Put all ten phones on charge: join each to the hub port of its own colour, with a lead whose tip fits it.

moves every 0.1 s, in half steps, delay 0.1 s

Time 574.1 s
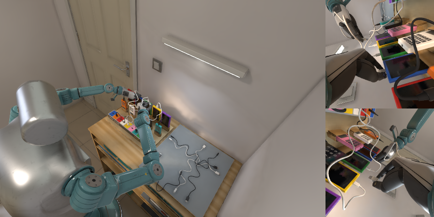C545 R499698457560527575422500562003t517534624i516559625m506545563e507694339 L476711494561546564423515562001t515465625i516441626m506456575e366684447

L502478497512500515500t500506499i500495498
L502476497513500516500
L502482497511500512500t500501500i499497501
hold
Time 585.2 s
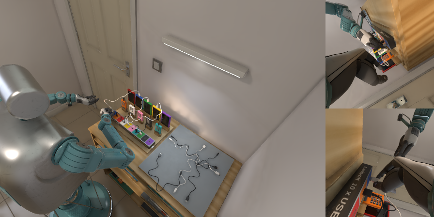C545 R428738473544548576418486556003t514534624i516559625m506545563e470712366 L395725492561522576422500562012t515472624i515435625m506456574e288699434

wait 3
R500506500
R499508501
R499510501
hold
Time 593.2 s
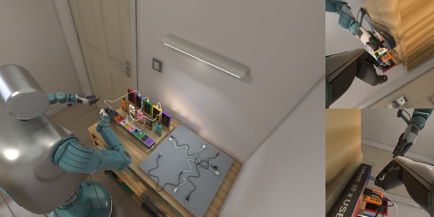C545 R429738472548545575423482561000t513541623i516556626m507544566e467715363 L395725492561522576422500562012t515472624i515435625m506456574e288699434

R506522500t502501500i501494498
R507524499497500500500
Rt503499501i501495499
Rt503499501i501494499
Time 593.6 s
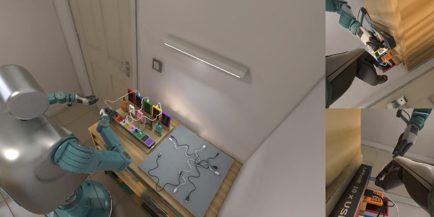C545 R428739472547545576423480560000t512542623i516557626m507544568e466716363 L395724492561522576422500562012t515472624i515435625m506456574e288699434

Rt503500500i501493498
Rt503499500
R508520500i501494498 L501500501t500503500i500497500
R507518499t503493501i500500499m500500502 L503496500499500501500
R507514499t503486502i500507500 L504490499496502504500t500502500
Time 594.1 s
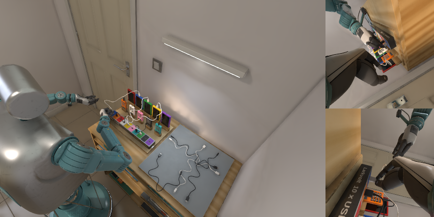C545 R428739472547545576423480560000t512542622i516557626m507544568e466716363 L395724492561523576422500562014t515473624i515433625m506456574e288699434

R504506499t503484502i499510499m499500502 L506482494491502506500
R497494497497502500500t502487501i500510499m499500502 L504474493489500508500
R489482494t501494500i500509500m500500502 L503468489486500511500
R485468487t500498500i500504500m500500502 L503464489484500513500
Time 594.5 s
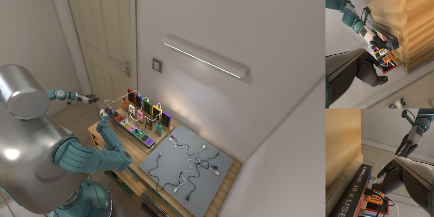C545 R429738471548546574423481561015t515526624i515568625m506544571e467716363 L396720490560530574422500563016t515475624i515432625m506456574e286690440

R485460482i500500501m500500502 L501464487484500513500
R489450480i500498500m500500502 L501464487484500513500e504422530
R494436480494500500500 L503464489483500511500
R502422479489500497500e537462528 L504464487482500513500
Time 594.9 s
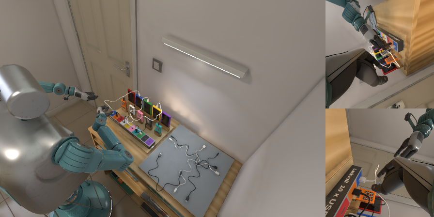C545 R426728468548547574423481562016t515525624i516569625m506544574e468714363 L396713487557543570422500563016t515475624i515432625m506456574e286670449

R510412479483500497500 L504462487483500514500
R516412479477498497500 L504462487484500513500
R516422479475498497500 L506468489487500510500
R513436482476498496500 L506474492489500508500
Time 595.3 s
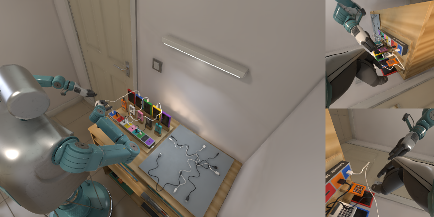C545 R428710463548555568422491562016t515525624i516568625m506544574e476705370 L397705485552556564422500563016t515475624i515432625m506456574e286665451

R510456487483500497500 L503482494493500507500
R507472493490500499500 L501490496496500504500
R503488497494500500500
hold
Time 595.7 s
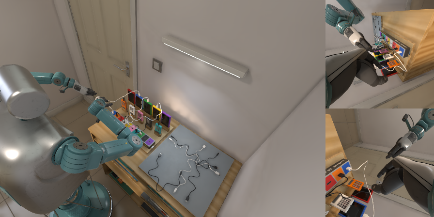C545 R430702460549561562422500562016t515525624i516568625m506544574e479697376 L397702483549561562422500563016t515475624i515432625m506456574e287663452

L500500500
hold
B500499498
B500493489
B499484474
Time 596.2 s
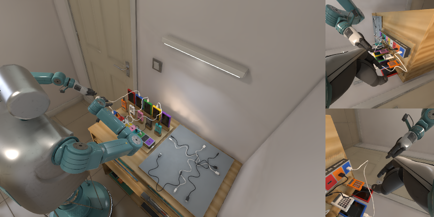C545 R430702459550562561422500563016t515525624i516568625m506544574e479696377 L398702483550561561422500563016t515475624i515432625m506456574e288663452

B498474458
B498467445
R503500497 B497462437
B497461435
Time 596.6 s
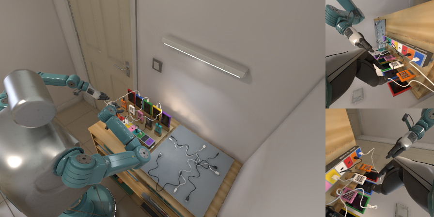C545 R456702444558562554432500573016t515525624i516568625m506544574e491696359 L427702472558561554432500573016t515475624i515432625m506456574e309663456

B497463438
B498468446
B498476459
B499486476
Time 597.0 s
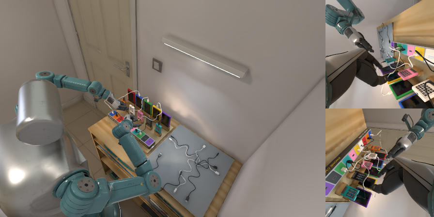C545 R485702419566562543446500584016t515525624i516568625m506544574e504696327 L462702451566561543446500584016t515475624i515432625m506456574e345663457

L496500503 B500495492
hold
hold
hold
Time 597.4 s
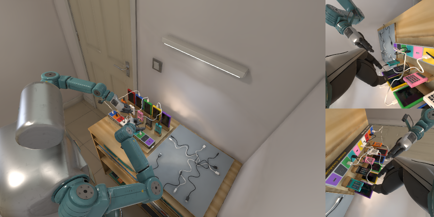C545 R489702415567562541448500586016t515525624i516568625m506544574e507696320 L466702448568561541448500586016t515475624i515432625m506456574e353663456

hold
hold
hold
R505502494499498502500 L501494494500498500500
R512506484498496504500 L500488487
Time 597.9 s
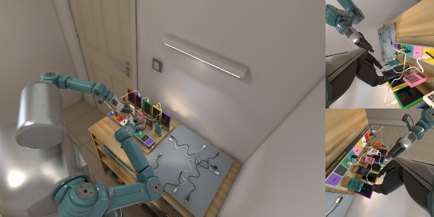C545 R489702415567562541448500586016t515525624i516568625m506544574e507696320 L466702448568561541448500586016t515475624i515432625m506456574e353663456

R525512470495494506500 L500480476500496500500
R536516457492492507500 L499472464500492500500
R547520443490488511500 L501460452500490500500
R555524431489486515500 L501454445500488500500
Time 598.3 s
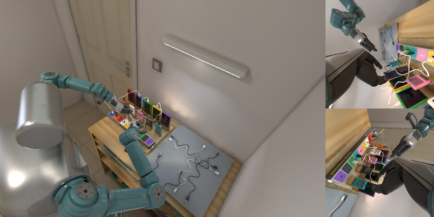C545 R494705408562567542444501583016t515525624i516568625m506544574e512694307 L466697442566561544445500583016t515475624i515432625m506456574e353662457

R558526428489486515500 L500452443500488500500
R557524430489486515500 L500452443500488500500
R550522440490488513500 L499458451497488501500
R541518451492490512500 L499466460497490501500
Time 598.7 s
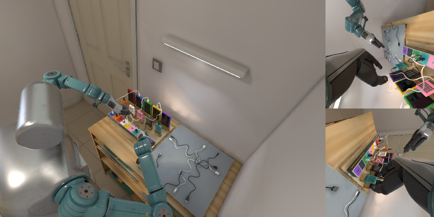C545 R505710394551575542436501577016t515525624i516568625m506544574e516689290 L466688432562561549438499579016t515475624i515432625m506456574e358662458

R528514464494492508500 L500476471500494500500
R519508478496496505500 L500486482500496500500
L500492491
L501498498
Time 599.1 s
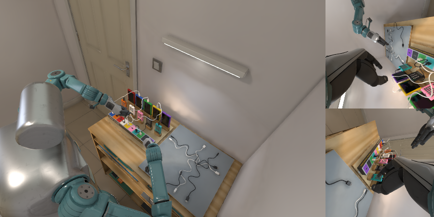C545 R511713386544580541432500573016t515525624i516568625m506544574e518684280 L466682425559562552434500575016t515475624i515432625m506456574e364661458

R500500500
hold
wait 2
R497502501
L499500502
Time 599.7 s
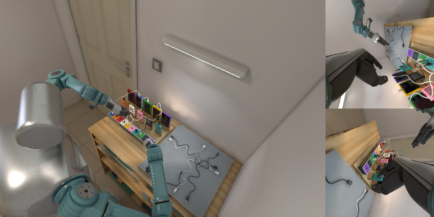C545 R511713386544580541432500573016t515525624i516568625m506544574e518684280 L466682425559562552434500575016t515475624i515432625m506456574e364661458

hold
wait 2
Rt500499501i500502501
Rt500491502i499511502
Rt500478502i499524502
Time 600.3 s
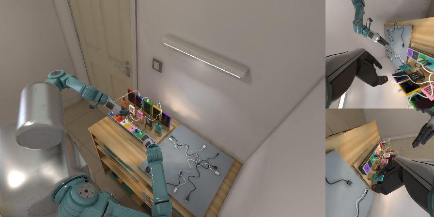C545 R511713386544580541432500573018t515524625i515570626m506544574e517684280 L466682425559562552434500575016t515475624i515432625m506456574e364660458

Rt500469499i500531498
Rt500472497i501525496
hold
Ri500506498
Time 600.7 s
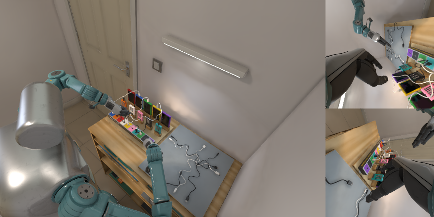C545 R511713386544580541432500573068t515491624i515604624m506544574e517684280 L466682425559562552434500575016t515475624i515432625m506456574e364660458

hold
hold
R502500501501502503500t500509501i500495501
R503500499500506504500t500515501i500489502
R505500498501512507500t500514498i500485500
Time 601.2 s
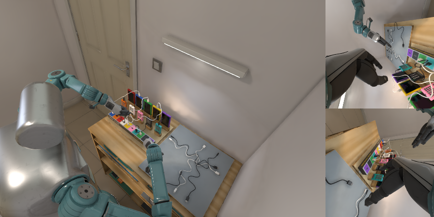C545 R511713386544580541432500574069t515490624i515604624m506544574e517684280 L466682425559562552434500575016t515475624i515432625m506456574e364660458

R508498497502518510500t500511493i500487494
R512498497502526514500t500511486i500488488
R515498496503530517500t501511485i501489484
R515498496505532518500t501511489i501490488
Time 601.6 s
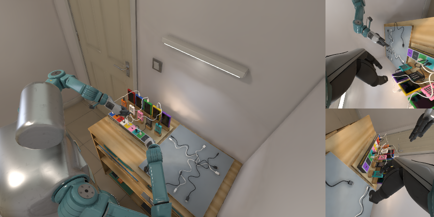C545 R513713385543583536443494582040t515509617i515585619m506544574e517685280 L466682425559562552434500575016t515475624i515432625m506456574e364660458

R516498494503532517500t501512494i501490494
R513498495502532519500t500505499i499500500
R515498496504532520500t500509497i501491497m500500498
R516498494505532518500t500501500i500496500m500499500
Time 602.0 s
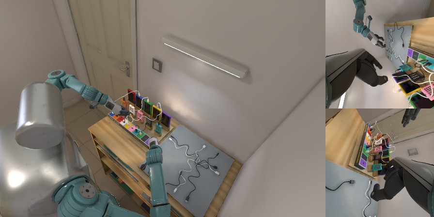C545 R516713384539588528465486593021t517522607i516573608m506544574e516687279 L466682425559562552434500575016t515475624i515432625m506456574e364660458

R516498494503532517500i501496500m500500501
R516498494503532517500t501500501
R518498495503532517500t501507498i502492497m500500499
R516498494502532519500t500501500i500499500m499500500
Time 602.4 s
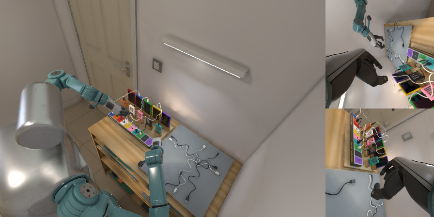C545 R519713382533592522490480597017t517524607i517569608m506544574e514690279 L466682425559562552434500575016t515475624i515432625m506456574e364660458

R516498494502532519500m499500500 L501500498
R518498495503534517500m500500501
R518498495503534517500
R516498494505532518500
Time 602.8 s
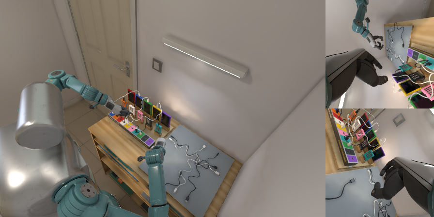C545 R523712381525595517517478596015t517526606i517568608m506544574e513692280 L466682425559562552434500575016t515475624i515432625m506456574e364661458

R516498494505532518500i500501500
R516498494502532519500
R516498494502532519500
R516498494503532517500
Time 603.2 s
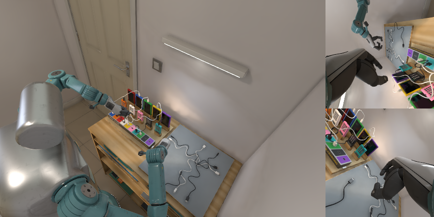C545 R526712380515598515542480588016t517525606i517569608m506544574e512694282 L466682425559562552434500575016t515475624i515432625m506456574e364661458

R516500494503532517500
R517498492503532517500
R517498492502532519500e501500512
R516498494502532519500
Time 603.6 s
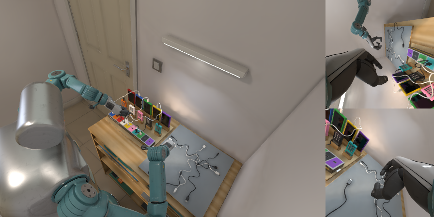C545 R529712378506599515564485575016t517525606i517569608m506544574e512696285 L466682425559562552434500575016t515475624i515432625m506456574e364661458

R518498495503532517500
R517500492503532517500 L500502500
R518502491503532517500
R519506489505534513500
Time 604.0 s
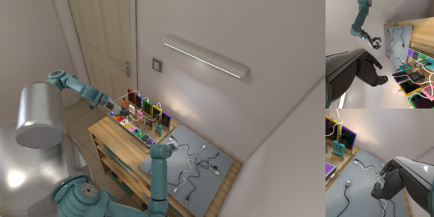C545 R532711377496598517582493558016t517525606i517569608m506544574e512697288 L466682425559562552434500575016t515475624i515432625m506456574e364661458

R519512487504534511500
R521518483502536505500
R525524481501536503500
R525528479502536501500
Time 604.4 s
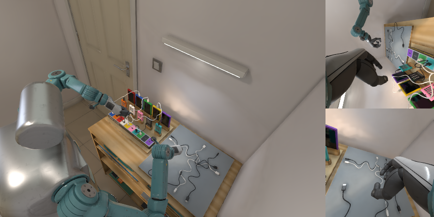C545 R537714374493597522595499531016t517525606i517569608m506544574e510700289 L466682425559562552434500575016t515475624i515432625m506456574e364661458

R525530479502536501500
R524530478500538500500
R524530478500538500500
R525530479501538498500
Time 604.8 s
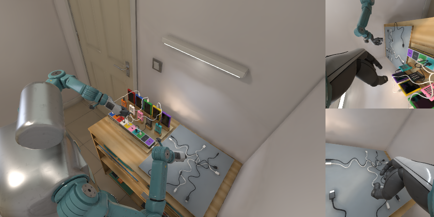C545 R542720370498597524600500508016t517525606i517569608m506544574e508702289 L466682425559562552434500575016t515475624i515432625m506456574e364661458

R525532479501536498500e491510505
R523532480503536499500e493510506
R523532480502536501500
R520540481500532500500
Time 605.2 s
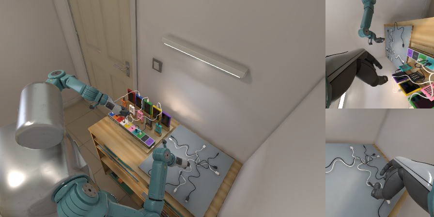C545 R547726365505597525598500481016t517525606i517569608m506544574e505705290 L466682425559562552434500575016t515475624i515432625m506456574e364661458

R517548482500526500500
R509560485500518500500
R504566486501510498500
R499566488
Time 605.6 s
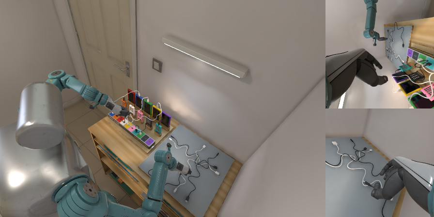C545 R551737361509597524592501462016t517525606i517569608m506544574e502708292 L466682425559562552434500575016t515475624i515432625m506456574e364661458

R497558492500502500500
R498542495
R499526497 L500500500
R499512497
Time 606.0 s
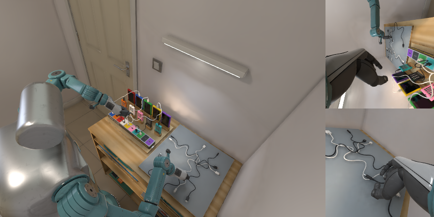C545 R551749360510597523592500460016t517525606i517569608m506544575e498712290 L466682425559562552434500575016t515475624i515432625m506456574e364661458

hold
hold
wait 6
R502500501
Re505494498
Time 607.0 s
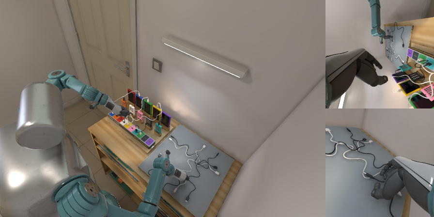C545 R551750359510597523592500460016t517525606i517569608m506544575e498712289 L466682425559562552434500575016t515475624i515432625m506456574e364661458

hold
hold
hold
R507502512t501501500
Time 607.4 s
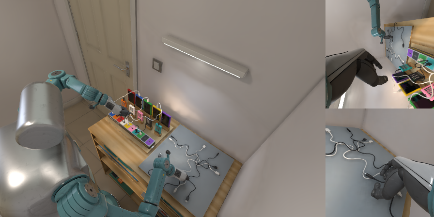C545 R551750359510597523592500460016t517525606i517569608m506544575e499711289 L466682425559562552434500575016t515475624i515432625m506456574e364661458

R513508524500502500500t501507498i501494498m500500498
R516514527501504498500t501502500i500498500m500500499
R513520524t500504499i500495499
R510518516t501512495i502489495m500500498
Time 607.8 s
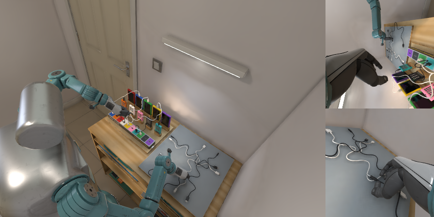C545 R553752363511597523591500458010t518529606i518565607m506544573e499711294 L466682425559562552434500575016t515475624i515432625m506456574e364661458

R503516508t500499500i500499500m500500501
Rt500496502i499503502
hold
hold
